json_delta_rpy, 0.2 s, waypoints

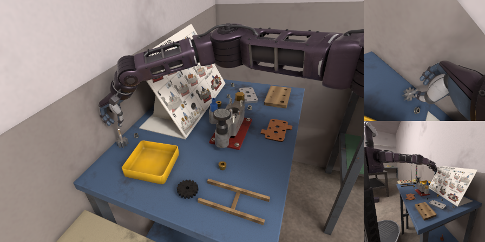R 573 -537 100, 0 1 -100, 79 -61 0, 24, tips 13 20 104, 20 58 105, 6 55 105, -8 33 56, -18 33 50. Base. Camera 467 127 518, -13 -81 -57, -97 23 -10

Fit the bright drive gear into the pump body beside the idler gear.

{"arm": {"position": {"x": 0.6, "y": -4.3, "z": -1.0}, "rotation": {"roll": -0.3, "pitch": 0.3, "yaw": -0.6}, "grip": 0.32, "thumb": {"thumb_x": 0.1, "thumb_y": -0.2, "thumb_z": 0.0}, "index": {"index_x": 0.0, "index_y": 0.3, "index_z": 0.0}, "middle": {"middle_x": -0.3, "middle_y": 3.4, "middle_z": 0.5}, "ring": {"ring_x": 0.0, "ring_y": 0.0, "ring_z": -0.8}, "little": {"little_x": 0.5, "little_y": 0.0, "little_z": -0.7}}}
